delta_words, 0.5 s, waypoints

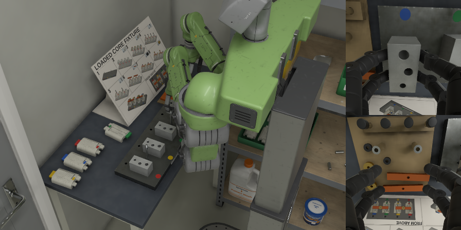R 55 1212 1477, 0 100 0, -45 0 -89, 60, tips 18 -38 146, 18 38 147, -18 39 147, -18 -38 147. L -8 1268 1335, 0 100 -1, -45 -1 -89, 33, tips 19 25 146, 18 -25 146, -18 -25 146, -18 25 146. Base. Camera 1355, -1 70 71, 100 2 0

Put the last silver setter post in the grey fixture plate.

R right 1 open 1t500500500i500500500m500501500r500500500 L left 1 down 14 near 1 tipaway 1 close 15t500476490i500535484m500535484r500466484 B500500500
